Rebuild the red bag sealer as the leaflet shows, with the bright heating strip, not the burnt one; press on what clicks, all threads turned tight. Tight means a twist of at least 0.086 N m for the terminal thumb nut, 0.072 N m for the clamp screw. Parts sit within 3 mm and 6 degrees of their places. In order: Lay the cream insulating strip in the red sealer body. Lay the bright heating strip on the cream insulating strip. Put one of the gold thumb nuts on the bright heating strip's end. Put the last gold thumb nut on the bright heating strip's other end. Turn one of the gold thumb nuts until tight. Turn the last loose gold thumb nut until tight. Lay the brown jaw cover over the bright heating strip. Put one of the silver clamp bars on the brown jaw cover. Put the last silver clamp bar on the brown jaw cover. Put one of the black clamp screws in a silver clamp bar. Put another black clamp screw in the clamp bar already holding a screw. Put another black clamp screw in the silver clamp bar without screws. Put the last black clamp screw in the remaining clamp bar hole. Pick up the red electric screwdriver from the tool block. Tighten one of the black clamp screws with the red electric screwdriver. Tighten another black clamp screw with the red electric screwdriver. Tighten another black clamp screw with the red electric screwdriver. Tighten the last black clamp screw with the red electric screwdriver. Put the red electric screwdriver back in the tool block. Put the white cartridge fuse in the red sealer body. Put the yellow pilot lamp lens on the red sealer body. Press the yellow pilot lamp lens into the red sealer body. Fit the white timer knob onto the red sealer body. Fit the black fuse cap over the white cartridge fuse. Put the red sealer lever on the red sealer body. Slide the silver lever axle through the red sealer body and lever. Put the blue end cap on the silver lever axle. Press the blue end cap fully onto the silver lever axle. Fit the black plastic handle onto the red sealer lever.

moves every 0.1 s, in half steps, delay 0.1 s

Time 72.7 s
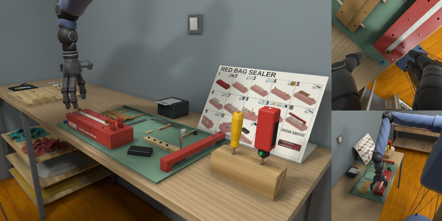C517 R403564516503600501513501401113t500428677i515563678m485565678e470420458

R498496496496412502500t500508499i500488500m500489500
R497496499498412501500t500509499i500488500m500489500
R497498497498412501500t500509500i500488500m500488500
R498498496498412501500t500509500i500488500m500488500e486464513
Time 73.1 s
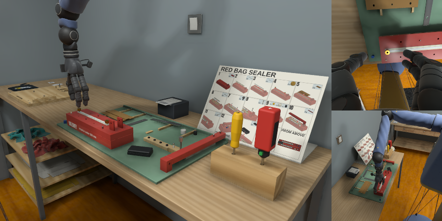C517 R403564516503600501572499431090t500438676i515549678m485552678e467411461

R497500499496414502500t500510500i500488500m500488500
R499502498496412502500t500509500i500488500m500488500
R497502499499412503500t500511500i500488500m500488500e481468515
R498500501499412503500t500512500i500488500m500487500
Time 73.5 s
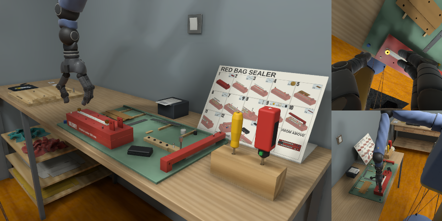C517 R403564515502600500599498490065t500449677i515535678m485538678e462403465

R498502501499414503500t500512500i500488500m500487500
R498504501501436502500t500512500i500488500m500487500e500502500
R497508499501460502500t500512500i500495500m500493500e517528488
R497510499500480500500t500512500i500495500m500494500e514530492
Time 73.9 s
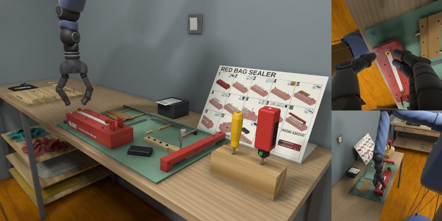C517 R403565515500600500590500543036t500464677i515521678m485523679e461402466

R500512500t500512500i500497500m500496500
R498506501500500500500t500512500
R496500500t500507498i500493498m500492498
Rt500503500i500499500m500499500
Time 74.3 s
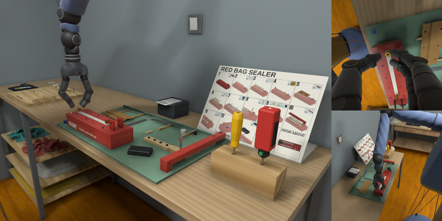C517 R403567515500600500587500549017t500478677i515518678m485518678e462404466

Rt500502500
Rt500501501
hold
Ri500501500m500501500
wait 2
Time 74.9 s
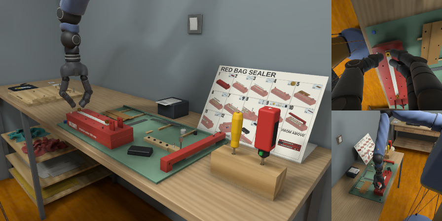C517 R403567515500600500588500548014t500481677i515517678m485518678e462404466

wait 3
R496506502
R496512502
R498518501
R498518501t500504500i500496500m500495500
R498510501t500505500i500495500m500494500
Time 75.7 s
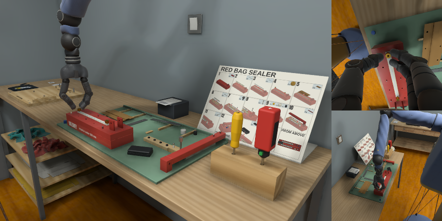C517 R403571515500600500588500548014t500481677i515517678m485518678e462408467

Rt500505500i500495500
Rt500505500i500495500m500494500
Rt500500499i500495500m500494500
Rt500499500i500495500
